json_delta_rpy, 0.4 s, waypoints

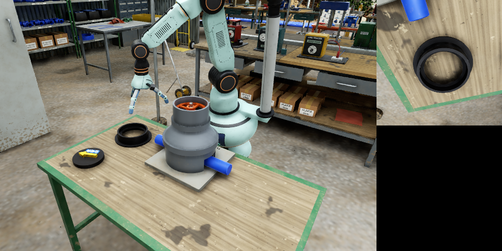R 307 -213 228, 1 -1 -100, 71 -70 2, 142, tips 0 -106 130, 90 52 132, -91 53 132. Base. Camera 1051 607 732, -70 -52 -49, -61 80 1

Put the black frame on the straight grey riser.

{"arm": {"position": {"x": -12.5, "y": -99.4, "z": -127.4}, "rotation": {"roll": 0.2, "pitch": 0.6, "yaw": -1.0}, "thumb": {"thumb_x": 0.0, "thumb_y": 0.5, "thumb_z": 0.4}, "index": {"index_x": 2.0, "index_y": 1.0, "index_z": -1.8}, "middle": {"middle_x": -1.4, "middle_y": 0.9, "middle_z": -1.4}}, "base": {"forward": -0.1, "left": 0.0, "turn_left": 0.0}}
